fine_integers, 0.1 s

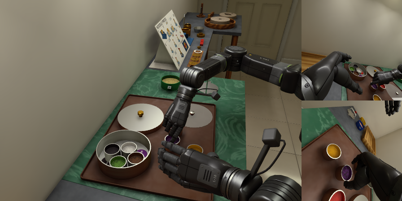R 517 -158 70, 25 -6 -97, 25 97 0, 43, tips 15 7 124, 15 86 125, 6 44 74, -10 40 66, -22 39 59. L 501 121 260, 13 -86 -50, -97 0 -24, 96, tips 15 12 123, 21 -106 124, 4 -106 125, -13 -107 122, -28 -104 102. Camera 565 547 676, 4 -84 -54, -100 -5 -1
51746,-15801,6959,3599,28584,-427,4272,1470,725,12429,1496,8609,12544,609,4386,7396,-990,4003,6593,-2172,3915,5946,50074,12094,26011,15355,-17623,11336,9600,1501,1195,12310,2112,-10563,12425,396,-10616,12531,-1257,-10690,12154,-2815,-10436,10223

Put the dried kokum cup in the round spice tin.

51743,-15788,6346,3604,28587,-426,4404,1470,625,12429,1496,8809,12544,610,4389,7407,-995,4065,6590,-2153,3917,5955,50059,12079,26018,15352,-17636,11345,9600,1501,1194,12310,2112,-10562,12425,396,-10616,12531,-1257,-10690,12154,-2815,-10435,10223
